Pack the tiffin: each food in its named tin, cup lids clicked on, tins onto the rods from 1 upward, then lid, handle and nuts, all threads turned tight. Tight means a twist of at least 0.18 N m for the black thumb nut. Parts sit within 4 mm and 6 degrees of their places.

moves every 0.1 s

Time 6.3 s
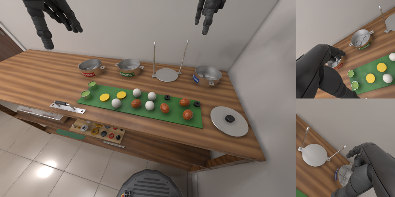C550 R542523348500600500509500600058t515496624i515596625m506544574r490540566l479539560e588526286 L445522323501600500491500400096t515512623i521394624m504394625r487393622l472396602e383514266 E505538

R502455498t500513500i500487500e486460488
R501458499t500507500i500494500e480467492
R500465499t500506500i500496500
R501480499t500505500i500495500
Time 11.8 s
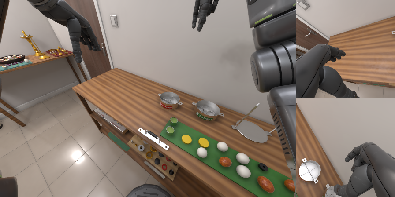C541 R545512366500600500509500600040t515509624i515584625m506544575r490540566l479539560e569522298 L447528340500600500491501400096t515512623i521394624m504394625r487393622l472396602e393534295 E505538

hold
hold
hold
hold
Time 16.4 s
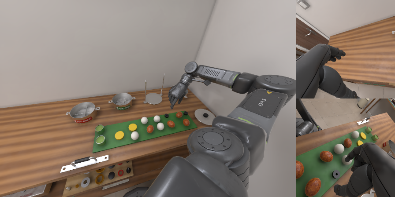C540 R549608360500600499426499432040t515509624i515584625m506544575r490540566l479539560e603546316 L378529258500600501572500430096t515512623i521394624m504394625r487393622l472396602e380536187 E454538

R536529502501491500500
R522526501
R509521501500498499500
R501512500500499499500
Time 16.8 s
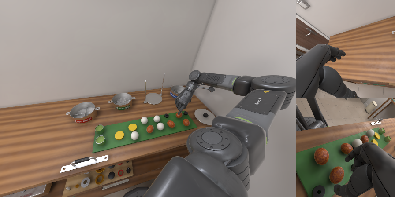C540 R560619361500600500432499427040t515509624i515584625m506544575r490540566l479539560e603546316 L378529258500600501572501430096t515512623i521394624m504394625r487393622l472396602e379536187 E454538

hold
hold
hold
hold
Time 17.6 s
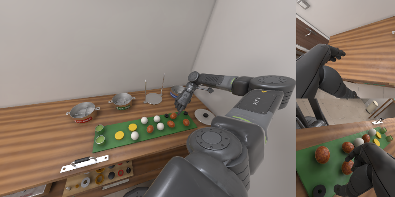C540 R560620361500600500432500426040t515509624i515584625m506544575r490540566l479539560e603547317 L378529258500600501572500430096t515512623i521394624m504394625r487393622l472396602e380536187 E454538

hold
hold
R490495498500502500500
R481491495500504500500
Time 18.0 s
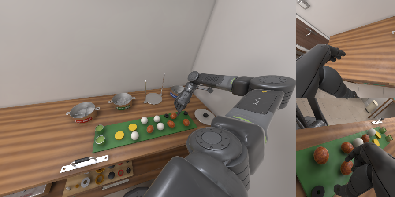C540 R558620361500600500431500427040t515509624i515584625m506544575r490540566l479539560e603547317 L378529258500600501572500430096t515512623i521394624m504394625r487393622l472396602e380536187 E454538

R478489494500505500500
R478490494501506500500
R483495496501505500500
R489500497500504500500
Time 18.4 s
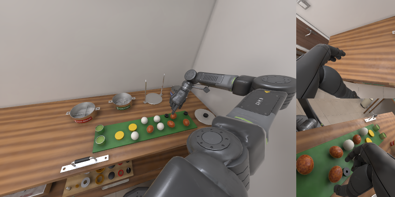C540 R550616359500600501426501433040t515509624i515584625m506544575r490540566l479539560e603546316 L378529258500600501572500430096t515512623i521394624m504394625r487393622l472396602e380536187 E454538

R494507498
R497512499
R499509500
hold
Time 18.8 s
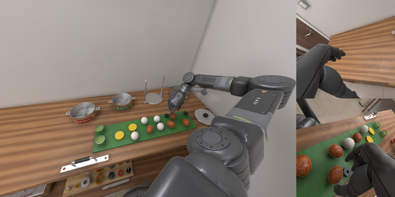C540 R548620358500600500425500434040t515509624i515584625m506544575r490540566l479539560e602547317 L378529258500600501572500430096t515512623i521394624m504394625r487393622l472396602e380536187 E454538

hold
hold
R499509499500501500500
R499519498500502500500
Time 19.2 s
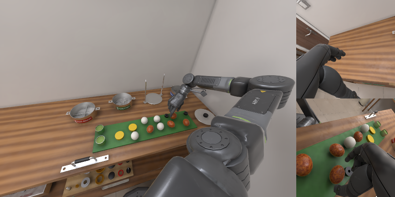C540 R548623358500600500424500435040t515509624i515584625m506544575r490540566l479539560e602547318 L378529258500600501572501430096t515512623i521394624m504394625r487393622l472396602e380536187 E454538

R499522498
R499518499
R499510500
hold
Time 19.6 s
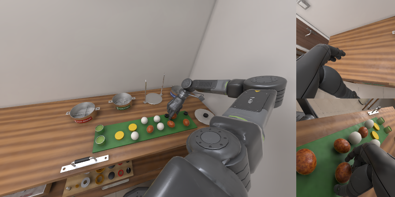C540 R548630358500600500424500435040t515509624i515584625m506544575r490540566l479539560e601548319 L378529258500600501572500430096t515512623i521394624m504394625r487393622l472396602e380536187 E454538

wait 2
Rt500504500i500497500
Rt500506500i500495500
Ri500495500
Rt500504500i500495500
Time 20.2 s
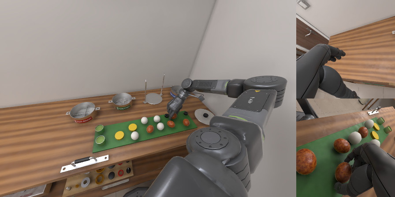C540 R548630358500600500424500435032t515514624i515579625m506544575r490540566l479539560e601548319 L378529258500600501572500430096t515512623i521394624m504394625r487393622l472396602e380536187 E454538

Rt500503500i500495500
Rt500503500i500495500
Rt500501500i500499500
Rt500505499i500496499m500500498r500500498l500500498
Rm500500497r500500497
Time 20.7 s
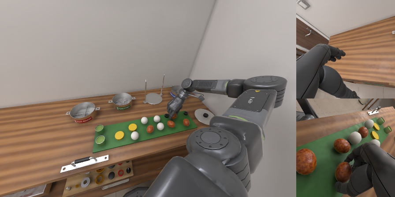C540 R548630358500600500424500435029t515516624i515576625m506544573r490540565l479539559e601548319 L378529258500600501572500430096t515512623i521394624m504394625r487393622l472396602e380536187 E454538

Rt500506499i500494499m500500497r500500497l501500497
R499497499m500500497r500500497
R499488499m500500497r500500497l501501498
R497479499500501500500m500500497l500501498
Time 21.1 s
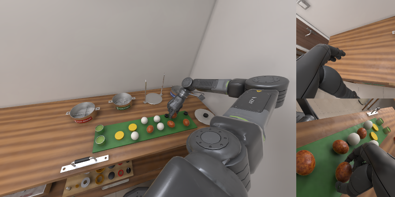C540 R548627358500600500424500435029t515516624i515576625m506544569r490540562l479540556e601548319 L378529258500600501572500430096t515512623i521394624m504394625r487393622l472396602e380536187 E454538

R487477499500502500500
R474481499500504500500m500500498r500501498l500501498
R457485498500507500500
R444486497500510500500
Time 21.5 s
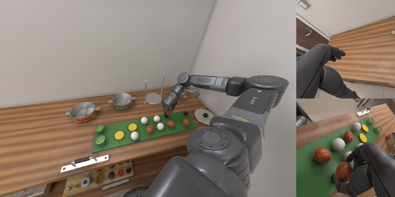C540 R534619358500600500419500442029t515516624i515576625m506544567r490541559l479541553e601548320 L378529258500600501572500430096t515512623i521394624m504394625r487393622l472396602e379536187 E454538

R437486497500512500500
R437486497500513500500
R436486496500515500500
R435487496501516500500
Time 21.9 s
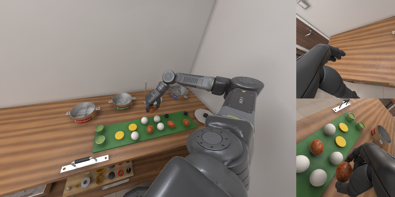C540 R507614356501600500409501459029t515516624i515576625m506544567r490541559l479541553e594554328 L378529258500600501572500430096t515512623i521394624m504394625r487393622l472396602e380536187 E454538

R435490496501517501500
R435493497500518501500
R435496497500519500500
R435497497501519500500
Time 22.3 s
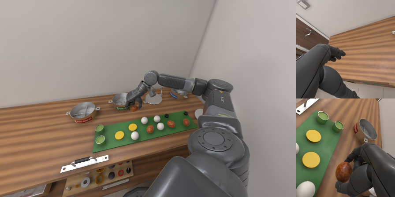C540 R479612355501600500401501485029t515516624i515576625m506544567r490541559l479541553e579564339 L378529258500600501572500430096t515512623i521394624m504394625r487393622l472396602e380536187 E454538

R435498496501519500500e452515522
R435499496500519501500e447511520
R435500497500518501500
R436500497501518500500
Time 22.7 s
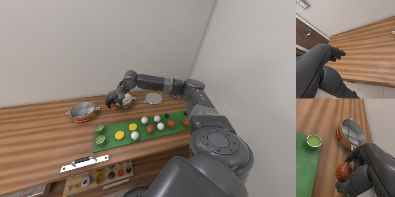C540 R451611354500600499401500512029t515516624i515576625m506544567r490541559l479541553e556570348 L378529258500600501572500430096t515512623i521394624m504394625r487393622l472396602e380535187 E454538

R436499497501518500500
R437500497501517500500
R436500497501516500500
R436500497501515499500
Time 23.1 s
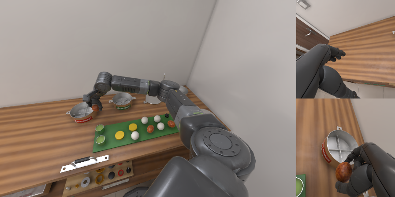C540 R423611353500600500406500535029t515516624i515576625m506544567r490541559l479541553e528573349 L378529258500600501572500430096t515512623i521394624m504394625r487393622l472396602e380535187 E454538

R436500497501514499500e433495485
R439500498501512500500
R449500498501509500500
R462502499501506500500
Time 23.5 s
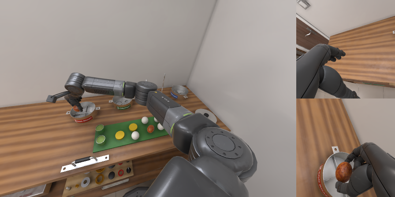C540 R399611351501600499413501549029t515516624i515576625m506544567r490541559l479541553e501571341 L378529258500600501572500430096t515512623i521394624m504394625r487393622l472396602e381535187 E454538

R479508501501504500500
R492512501
R500510502
hold
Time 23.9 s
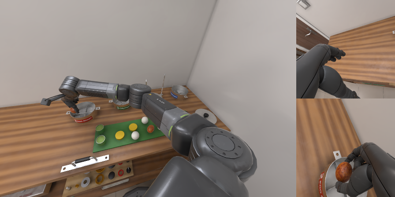C540 R394615351501600500414501551029t515516624i515576625m506544567r490541559l479541553e494572337 L379529258500600501572500430096t515512623i521394624m504394625r487393622l472396602e381535187 E454538

hold
hold
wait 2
R502499500
R504499500
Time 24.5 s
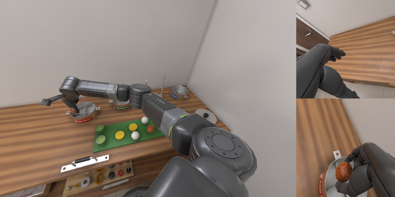C540 R394615351501600500414501551029t515516624i515576625m506544567r490541559l479541553e494572337 L378529258500600501572500430096t515512623i521394624m504394625r487393622l472396602e381535187 E454538

hold
hold
hold
R501507500500501501500
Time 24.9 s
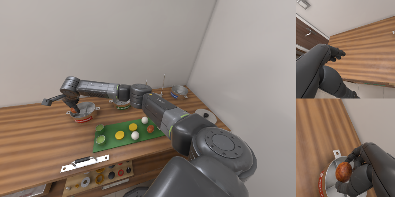C540 R395615352501600500414500551029t515516624i515576625m506544567r490541559l479541553e495572337 L378529258500600501572500430096t515512623i521394624m504394625r487393622l472396602e381535187 E454538

R502516500500502501500
R503523500
R502524500500501501500
R501521499
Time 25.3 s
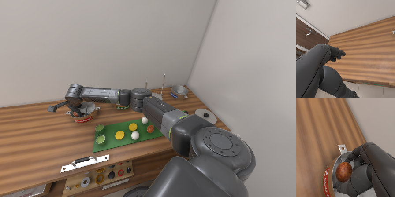C540 R395626351500600500415500553029t515516624i515576625m506544567r490541559l479541553e495577336 L378529258500600501572500430096t515512623i521394624m504394625r487393622l472396602e381535187 E454538

R501514499
R501506500
R501501500
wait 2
Rt500504500i501496500r500501500
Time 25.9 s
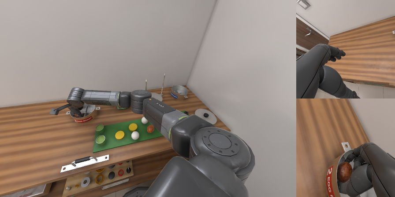C540 R395629351500600500415500553029t515516624i515576625m506544567r490541559l479541553e495579335 L378529258500600501572500430096t515512623i521394624m504394625r487393622l472396602e381535187 E454538

Rt500501500i500499500
Rt500499500i500501500r500499500
Rt500499500i500501500r500499500
Rt500498500i500502500
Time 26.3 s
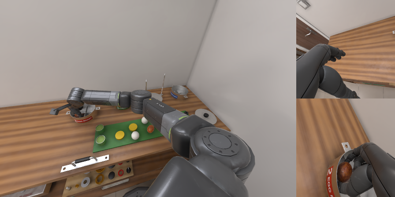C540 R395629351500600500415500553030t515515624i515578625m506544567r490541559l479541553e495579335 L378529258500600501572500430096t515512623i521394624m504394625r487393622l472396602e381535187 E454538

Rt500497500i500502500
Rt500497500i500502500
hold
R502497500
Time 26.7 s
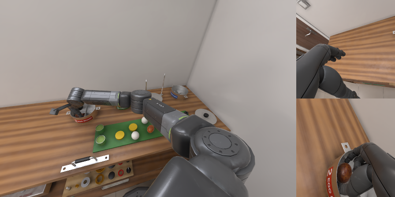C540 R395629351500600500415500553034t515513624i515580625m506544567r490541559l479541553e495579335 L378529258500600501572500430096t515512623i521394624m504394625r487393622l472396602e381535187 E454538

R502487500m500500501r500500501l500500501e499491502
R502476500m500500503r500500502e500486504
R507473499500499500500i500501500m500500504l500500503
R516478498501496499500m500500505r500500502
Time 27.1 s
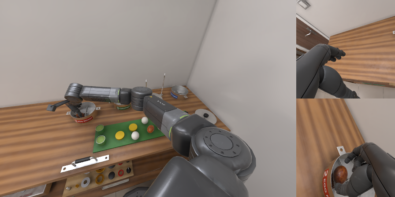C540 R396621351500600500415500553034t515512624i515580625m506544570r490540561l479541555e496575337 L378529258500600501572500430096t515512623i521394624m504394625r487393622l472396602e381535187 E454538

R532483497502492498500r500500502
R548490495502488498500m500500503r500500502l500500502
R558494493503485498500r500500502
R563495492504482498500r500500502e561498518
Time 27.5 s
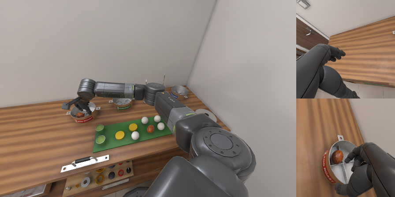C540 R414616349502600505408500538035t515512624i515581625m506544574r490540564l478541558e514574345 L378529258500600501572500430096t515512623i521394624m504394625r487393622l472396602e381535187 E454538

R565496492505479498500r500500502l500499501e564493514
R566497491506477498500l501498502
R565497491506476499500
R565498491506475499500
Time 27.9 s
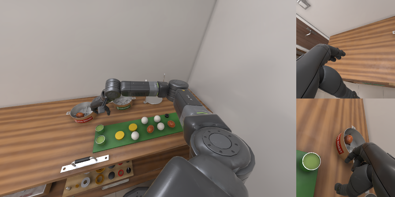C540 R441615346500599514400499507035t515512624i515581625m506544574r491540566l479539560e542571349 L378529258500600501572500430096t515512623i521394624m504394625r487393622l472396602e380535187 E454538

R566499491506474499500
R566500491506474500500
R565500492506474501500
R566500492506474502500
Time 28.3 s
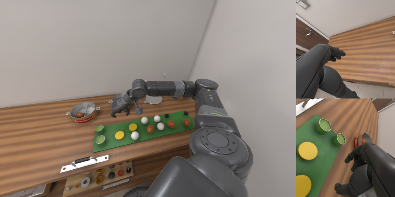C540 R468615343492597523405500469035t515512624i515581625m506544574r491540566l479539560e572566343 L378529258500600501572500430096t515512623i521394624m504394625r487393622l472396602e380535187 E454538

R565500492506475503500
R566500492506476503500
R566500492505478503500
R565500493504479503500e542474454
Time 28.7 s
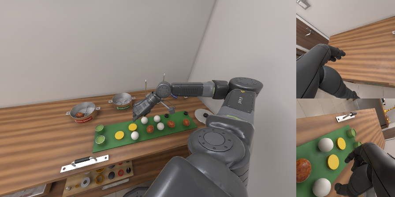C540 R496615340479594527421500438035t515512624i515581625m506544574r491540566l479539560e596553326 L378529258500600501572500430096t515512623i521394624m504394625r487393622l472396602e380536187 E454538

R562499494503482503500e536480453
R560499494502484503500e530485454
R549502495502488502500
R534504497501492501500
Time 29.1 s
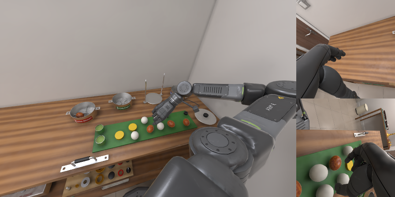C540 R520614337468591525438500422035t515512624i515581625m506544574r491540566l479539560e609546307 L378528258500600501572500430096t515512623i521394624m504394625r487393622l472396602e380535188 E454538

R518511499500496500500
R507515500
R501511501
hold
